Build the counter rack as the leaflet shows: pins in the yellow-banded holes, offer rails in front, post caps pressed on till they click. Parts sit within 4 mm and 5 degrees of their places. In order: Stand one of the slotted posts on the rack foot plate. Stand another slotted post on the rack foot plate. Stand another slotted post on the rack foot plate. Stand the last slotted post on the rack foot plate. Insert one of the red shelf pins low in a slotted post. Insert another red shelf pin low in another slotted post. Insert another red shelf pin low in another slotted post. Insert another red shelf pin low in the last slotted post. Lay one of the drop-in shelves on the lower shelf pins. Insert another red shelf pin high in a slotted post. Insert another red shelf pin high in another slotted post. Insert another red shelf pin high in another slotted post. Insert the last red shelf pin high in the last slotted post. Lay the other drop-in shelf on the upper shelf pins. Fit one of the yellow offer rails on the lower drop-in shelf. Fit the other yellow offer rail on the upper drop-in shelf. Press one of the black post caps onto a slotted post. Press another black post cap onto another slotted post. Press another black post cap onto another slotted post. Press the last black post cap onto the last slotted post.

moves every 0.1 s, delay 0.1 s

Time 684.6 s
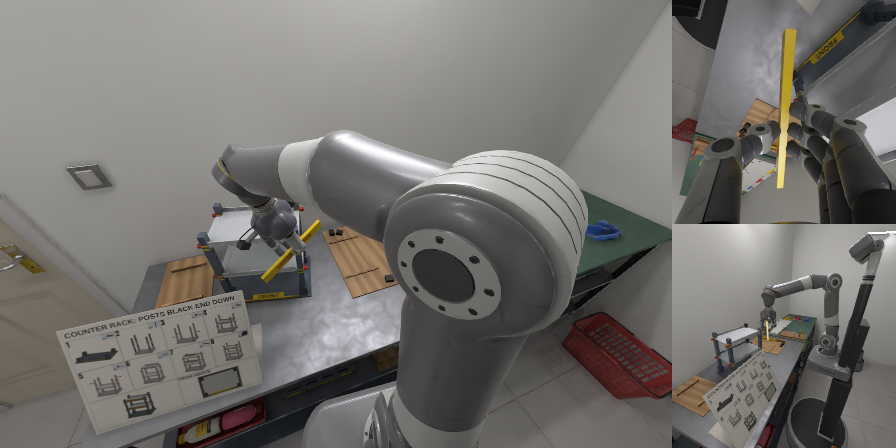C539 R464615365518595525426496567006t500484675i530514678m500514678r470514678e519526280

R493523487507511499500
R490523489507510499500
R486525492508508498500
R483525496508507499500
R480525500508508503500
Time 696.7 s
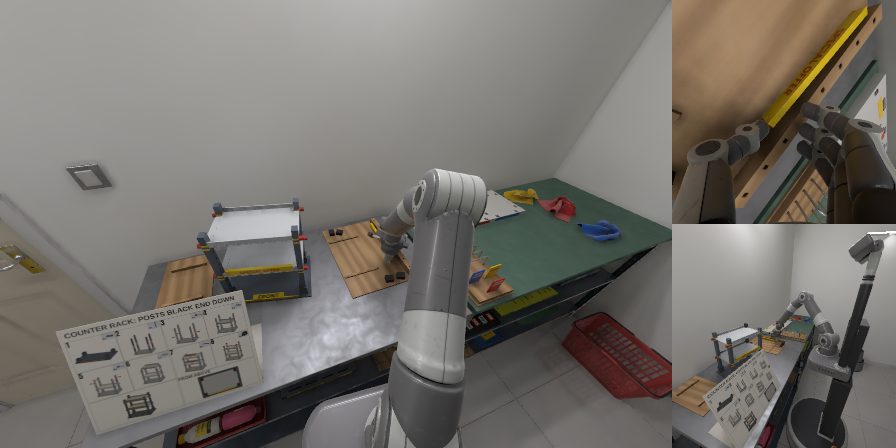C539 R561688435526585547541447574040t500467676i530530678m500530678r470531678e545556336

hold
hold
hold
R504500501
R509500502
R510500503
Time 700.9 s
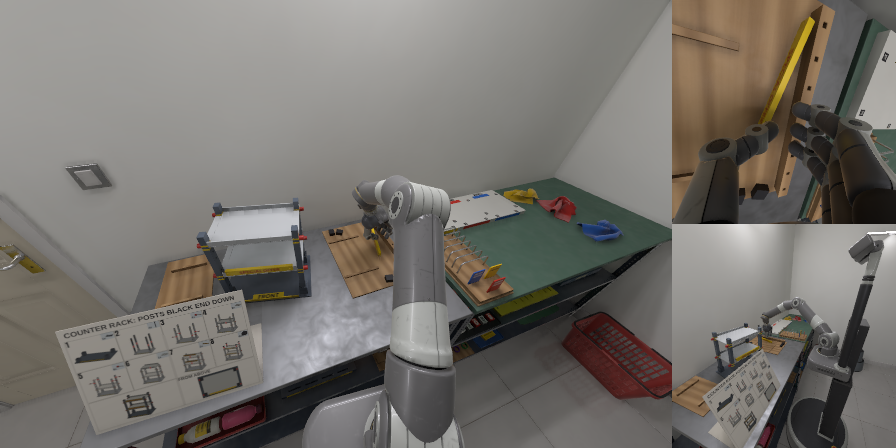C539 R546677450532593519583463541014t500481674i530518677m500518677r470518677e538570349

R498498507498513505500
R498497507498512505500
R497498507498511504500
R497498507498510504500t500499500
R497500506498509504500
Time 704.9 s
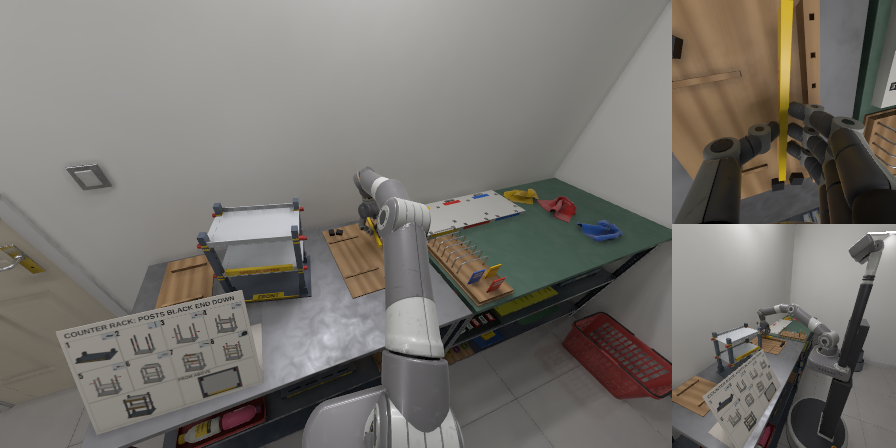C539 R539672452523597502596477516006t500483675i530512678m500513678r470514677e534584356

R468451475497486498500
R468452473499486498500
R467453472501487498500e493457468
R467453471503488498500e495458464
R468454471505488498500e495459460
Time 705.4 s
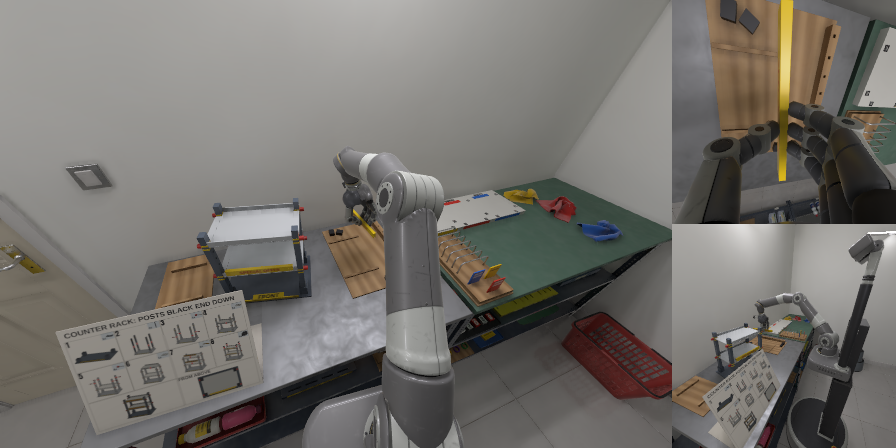C539 R522645438526596509588473540006t500483675i530512678m500513678r470514677e529559341

R468455470507489499500
R467455469508489499500
R465456469507488499500
R463459470507487499500
R461462471507486498500
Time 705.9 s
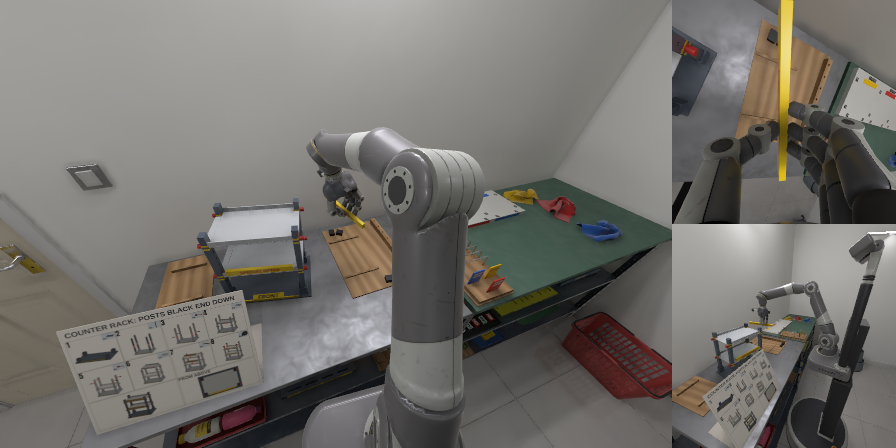C539 R503621422524593529576463554006t500483675i530512678m500513678r470514677e526538317

R458464471507485497500
R454468471506483496500
R452473472505482495500
R450479471504481495500
R449485469503480495500
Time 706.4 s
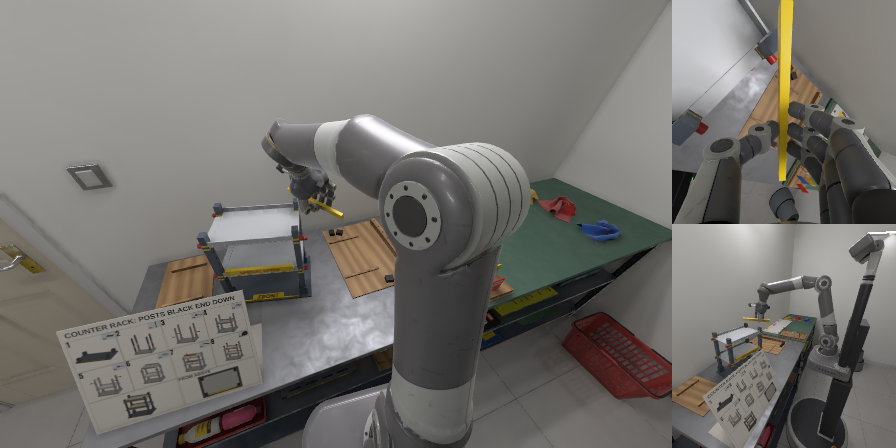C539 R478603407519586547552451570006t500483675i530512678m500513678r470514677e521529295

R451491465503479495500
R453497462502479495500
R455504458501479496500
R456510458500479497500
R459514460500481498500
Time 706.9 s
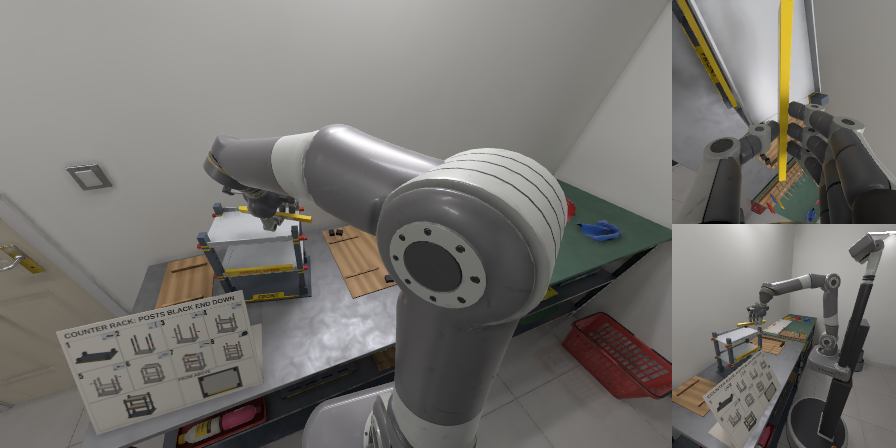C539 R451602386506583556516444581006t500483675i530512678m500513678r470514677e518526283

R462516465500482498500
R470518478499486498500
R480517492499491499500
R490511500
hold
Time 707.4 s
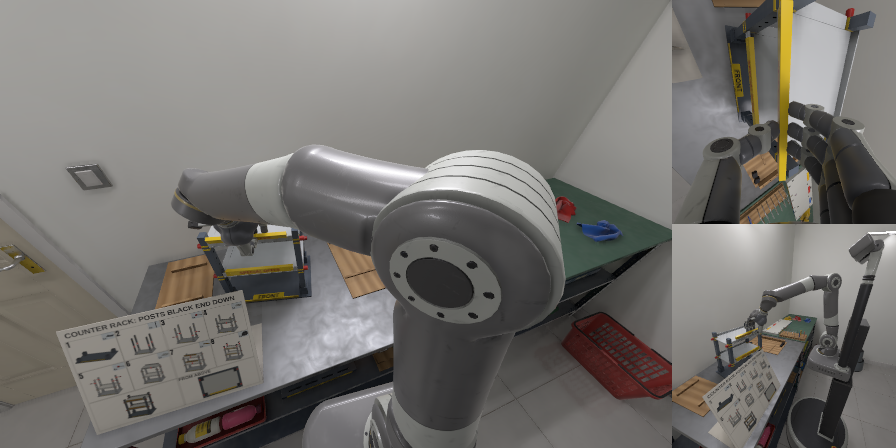C539 R435610374495583556493444583006t500483675i530512678m500513678r470514677e517526281

hold
hold
hold
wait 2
R501499501
hold
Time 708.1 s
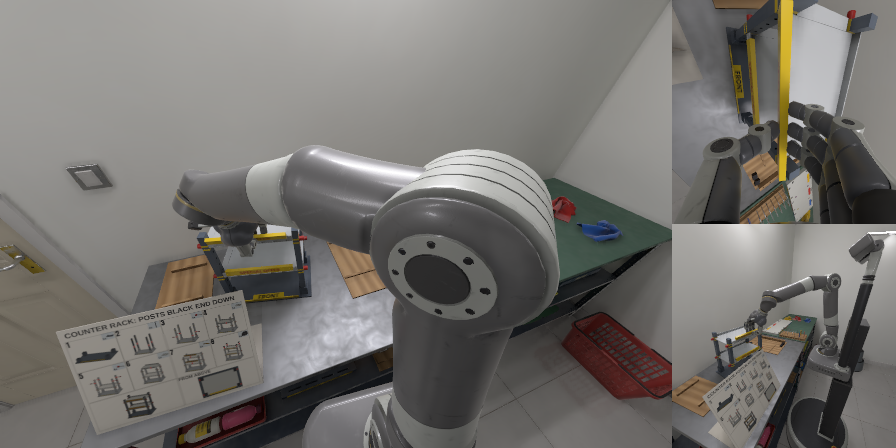C539 R434610374494583555493444583006t500483675i530512678m500513678r470514677e516526281

hold
hold
R499505504
R498510509
R498509510
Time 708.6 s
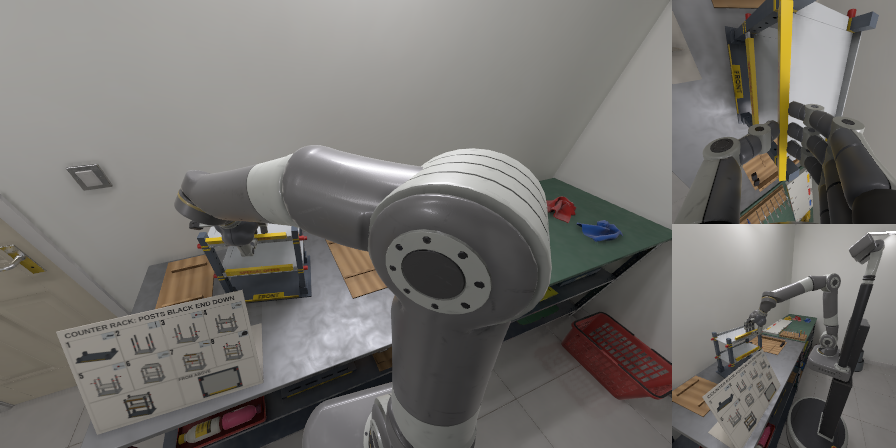C539 R434612376494583555493444583006t500483675i530512678m500513678r470514677e516526283

R499505508e501503511
R499502507
R500501508
R499501508
R499501507
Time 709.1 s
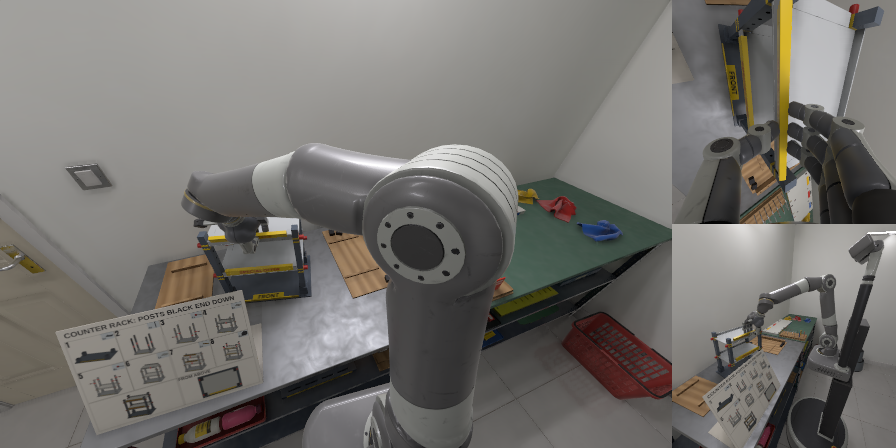C539 R434614380494583555493444583006t500483675i530512678m500513678r470514678e516527288

R500501505495500499500
R500501504489500499500
R500502504487500499500
R500501502486500499500
R500502499486500499500
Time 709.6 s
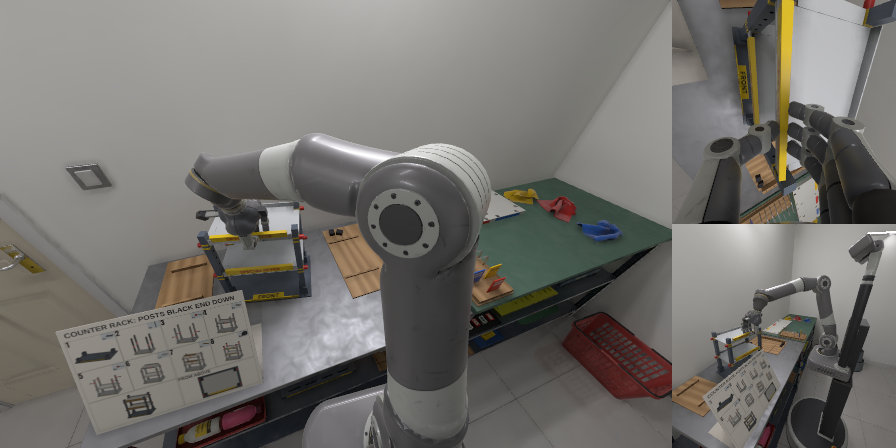C539 R433614382495591542492458590006t500483675i530512678m500513678r470514678e515529296

R500503498486500498500
R500503498486499498500
R500503497487500499500
R501502498492500499500
hold
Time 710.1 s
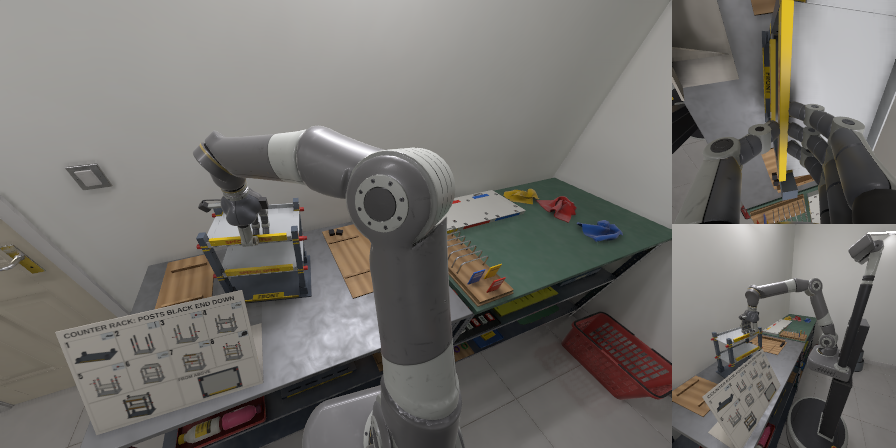C539 R434616380498598519491481598006t500484675i530512678m500513678r470514678e514534308

R500502499
hold
R500500500
hold
hold
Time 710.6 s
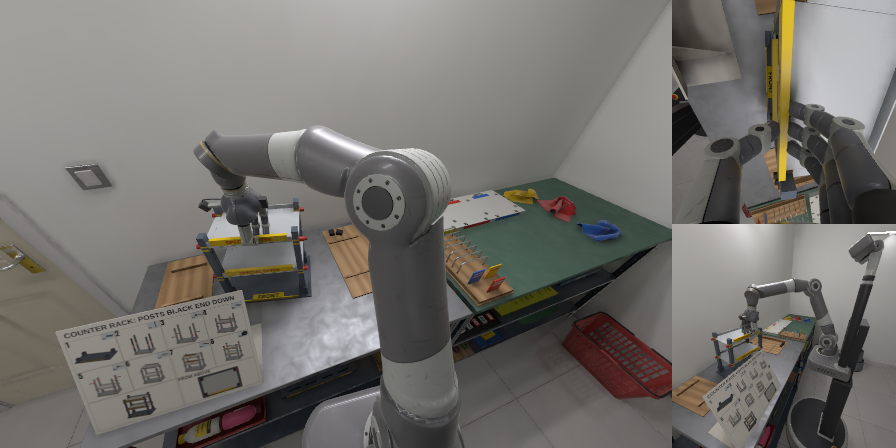C539 R434615380498598517491482598006t500484675i530513678m500513678r470514678e513535309

hold
Rt500511496m500495499
Rt500505498i500497499m500498499r500498499
Rt500499500i500501500m500501500r500501500
Rt500498500i500502500m500502500r500502500
Rt500497500i500503500m500503500r500503500
Rt500496500i500504500m500504500r500504500
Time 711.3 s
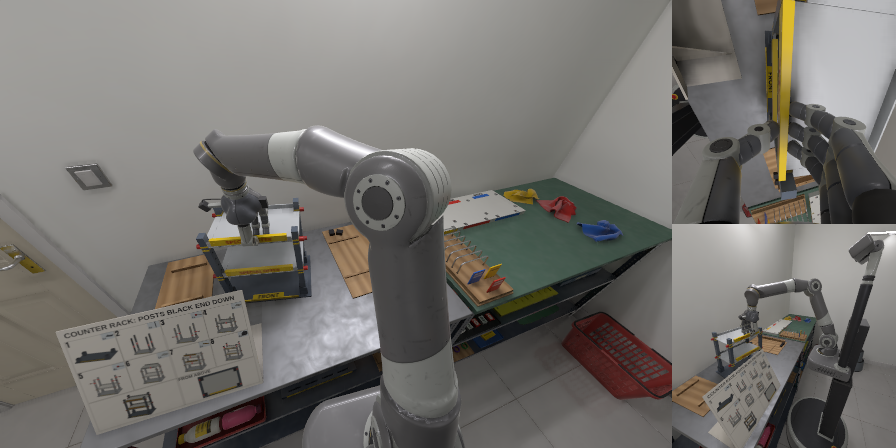C539 R434615380498598518491482598010t500482675i530514678m500515678r470516678e513535309

Rt500494500i500508500m500506500r500506500
hold
Rm500504500
hold
hold
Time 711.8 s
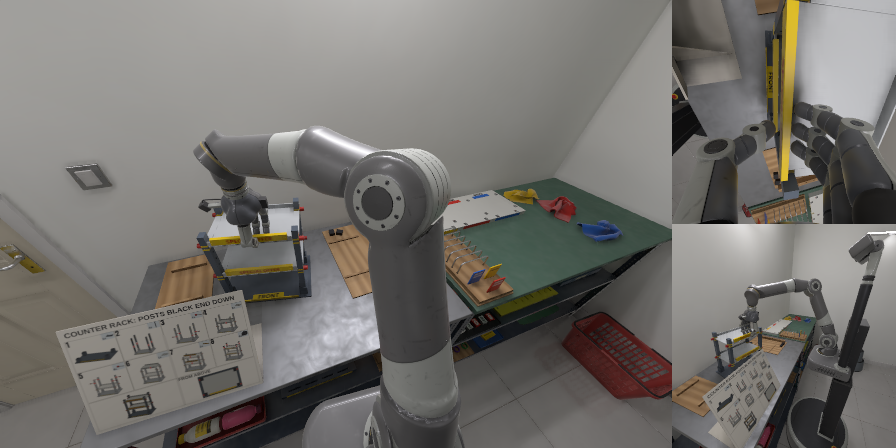C539 R434616380498598518491482598022t500476676i530522678m500521678r470522678e513535309

hold
hold
R500495500
R500489501
R500485501
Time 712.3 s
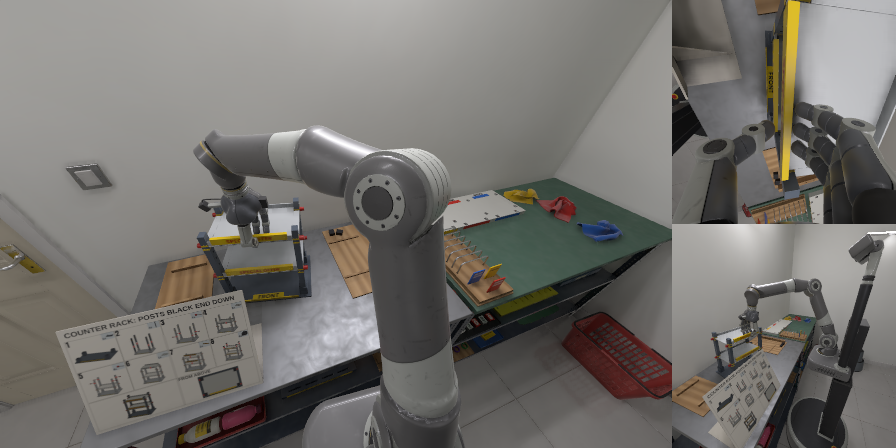C539 R434615380498598518491482598023t500476676i530523678m500522678r470522678e513535309

R500485501
R500491500
R500497500
hold
hold
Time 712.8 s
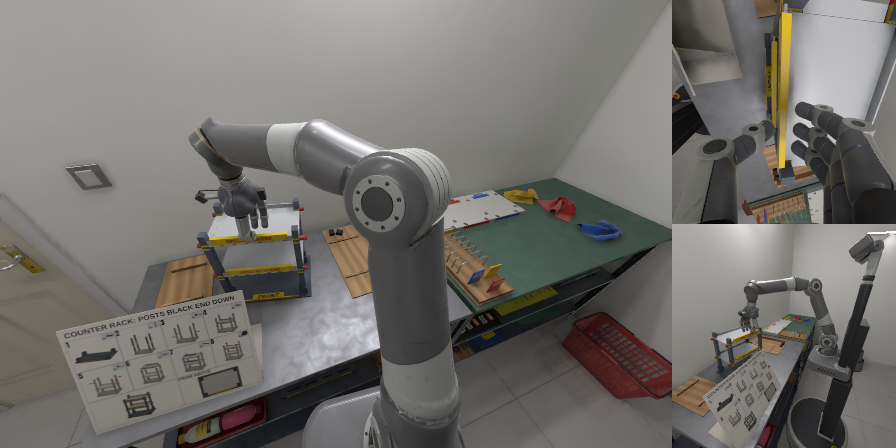C539 R434609380498598518491482598023t500476676i530523678m500522678r470522678e513535308

hold
R500497500e500497501
R500490500e500490501
R501482500e500483500
R501476500e500480499
R500475500e500480499
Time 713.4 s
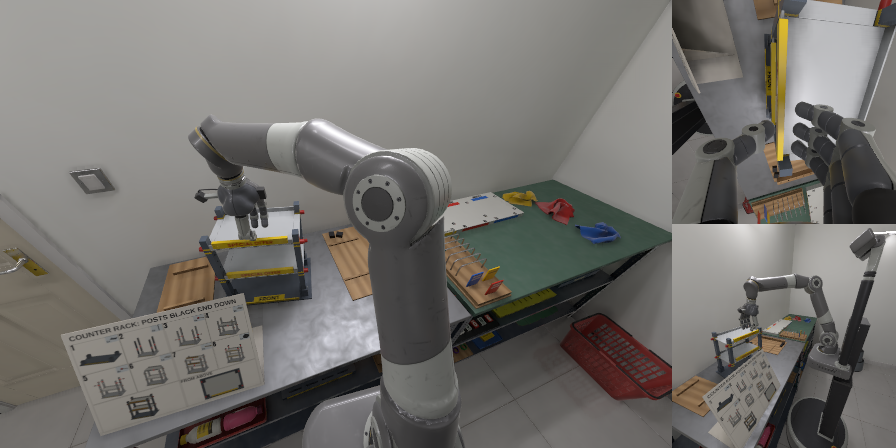C539 R434608380498598518491482598023t500476676i530523678m500522678r470522678e513536308

R500477500e500480500
R500480500e500480500
R500481500e500480500
R500481499e500480500
R500481500e500480500
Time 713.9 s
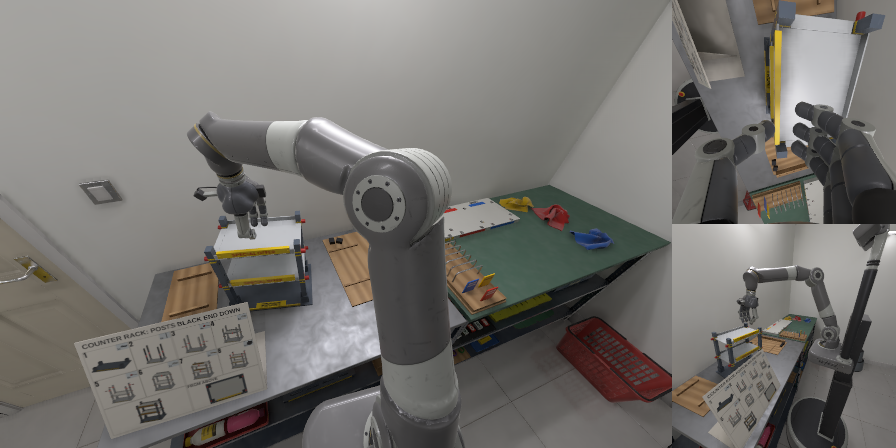C539 R434607380498598518491482598023t500476676i530523678m500522678r470522678e513536308

R500482500e500480500
R500486500e500480501
R500493500e500488501
hold
hold
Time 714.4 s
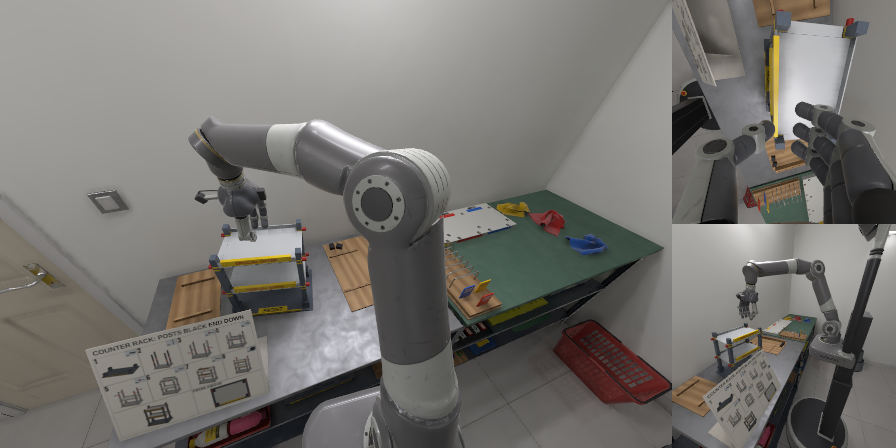C539 R433610380498598518491482598023t500476676i530523678m500522678r470522678e513535308

hold
hold
hold
B500500507
B501500523
R499499499 B502500540
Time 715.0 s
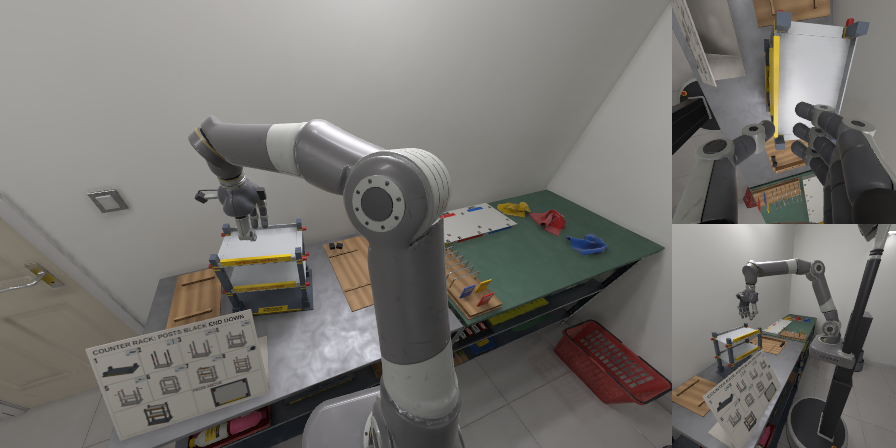C539 R434609380498598517491482598023t500476676i530523678m500522678r470522678e513535308

R498499498 B502500553
B502500561
R500500499 B502500563
B502500558
B502500547
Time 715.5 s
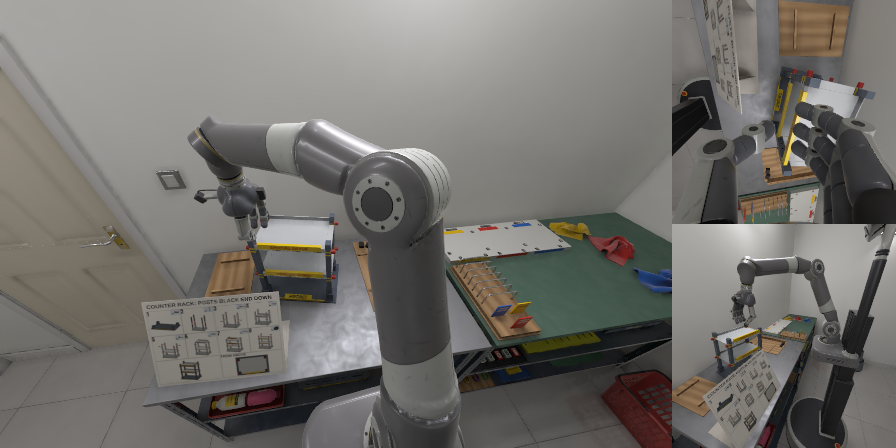C539 R433609380498598518491482598023t500476676i530523678m500522678r470522678e513535308

B502500530
B501500513
R503499502
hold
hold
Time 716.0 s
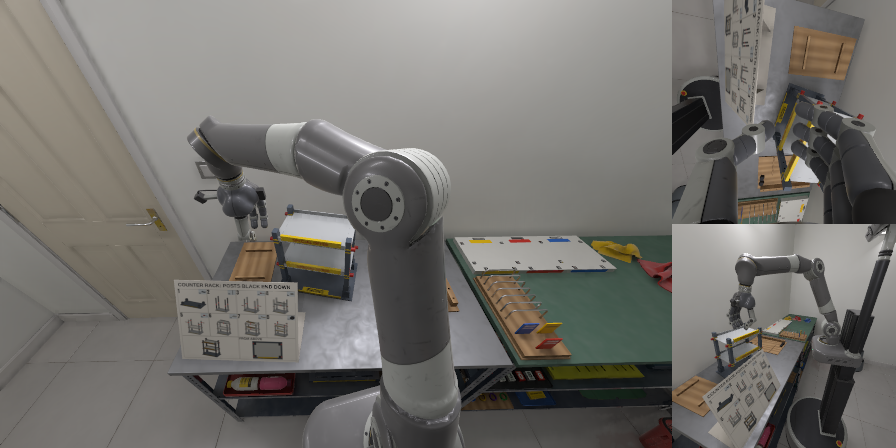C539 R434609380498598518491482598023t500476676i530523678m500522678r470522678e513535308

hold
R500500500r500501501
Rt500490504i500514504m500510503r500514504
Rt500471507i500547505m500532506r500547505
Rt500446504i500577493m500548504r500577493
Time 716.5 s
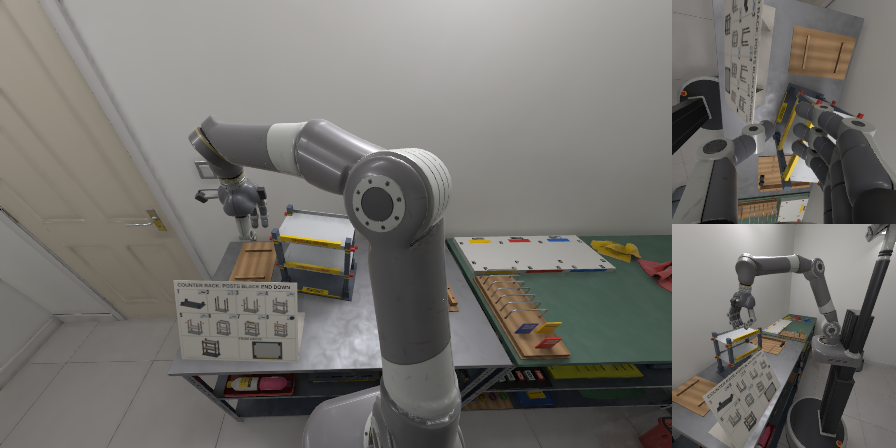C539 R434609380498598518491482598027t500474676i530525679m500524679r470525679e513535308

Rt500442498i500582477m500556497r500582477
Rt500459495i500557475m500540494r500557475
Rr500529482
Rt500488495i500511491r500512491
hold
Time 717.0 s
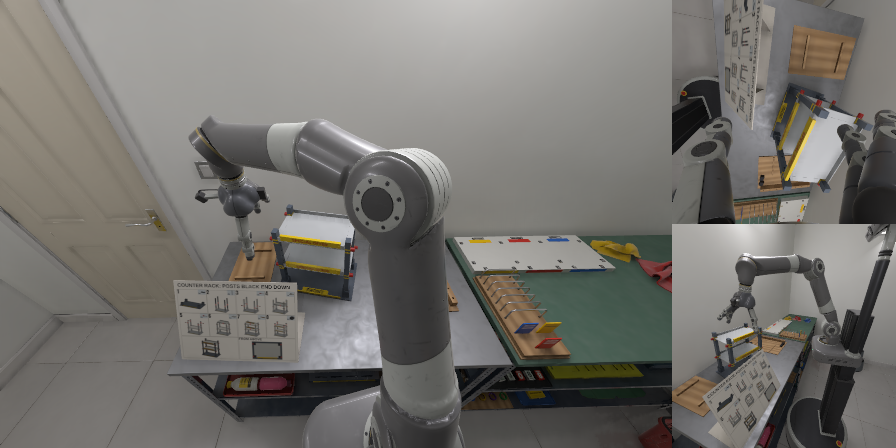C539 R434609380498598518491482598152t500413679i530621661m500588679r470620661e513535308

R502500500t500500498m500497500
R512503501t500511499m500488500
R525507504499501500500
R540511506498502500500t500510499m500490499
R550515507497502500500t500508499m500490499
